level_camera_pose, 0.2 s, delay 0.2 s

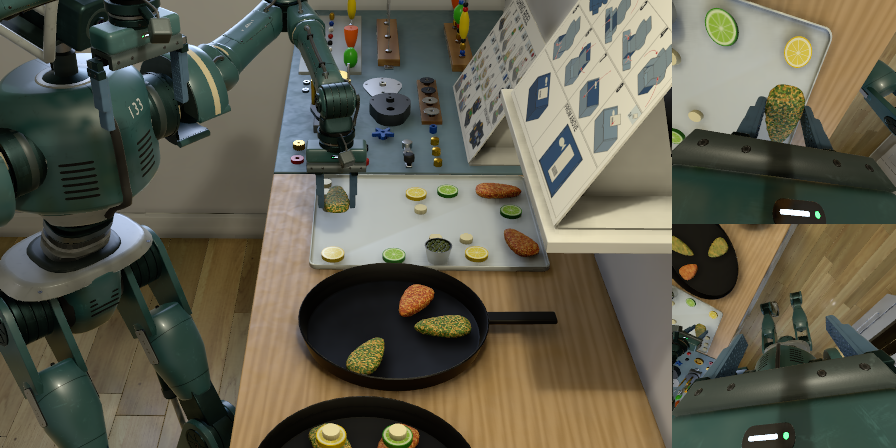R -260 539 1162, 0 100 0, -70 0 -72, 110. L -4 926 1564, 0 100 -1, -100 0 1, 48. Base. Camera 1014, 0 53 85, 100 1 0
R435635541500600500430500428110 L499731641500600499400500501048 B500500500

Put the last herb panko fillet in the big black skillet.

L499731641500600499400500501046 B462527388
